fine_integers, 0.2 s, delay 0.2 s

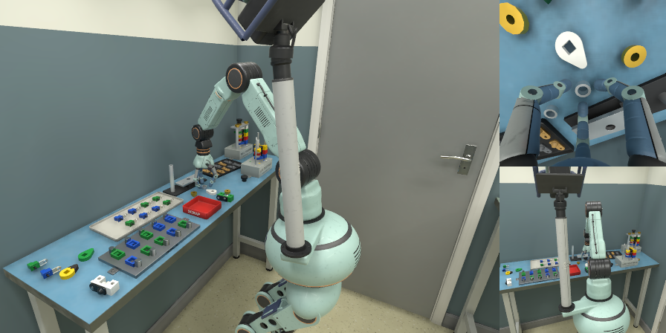R 446 -115 25, 0 0 -100, 91 41 0, 40, tips 0 -28 147, 25 14 146, -24 14 147. Base. Camera -291 897 597, 41 -84 -36, -89 -45 3
44576,-11514,2501,17098,26319,-5,4011,0,-2774,14690,2455,1401,14634,-2422,1436,14662,0,0,0

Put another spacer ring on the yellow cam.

44556,-11540,1731,17100,26305,-5,868,0,-1714,14701,1822,979,14668,-1636,968,14678,-1,-18,0
